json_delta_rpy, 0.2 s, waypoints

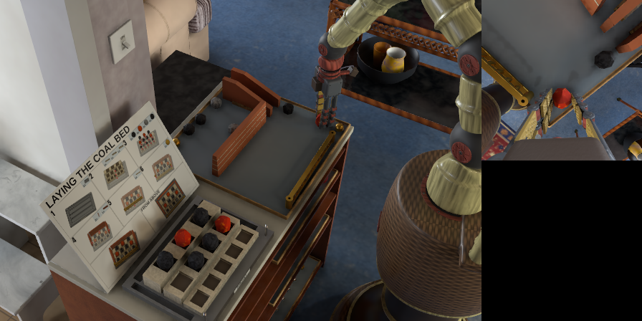R 434 -305 39, 0 0 -100, 59 -81 -1, 41. Base. Camera 297 1135 1369, 18 -65 -73, -96 -28 1

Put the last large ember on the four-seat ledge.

{"arm": {"position": {"x": 2.1, "y": 5.2, "z": 13.9}, "rotation": {"roll": 0.3, "pitch": -0.2, "yaw": -0.5}, "grip": 0.24}, "base": {"forward": 0.9, "left": -0.3, "turn_left": 0.0}}
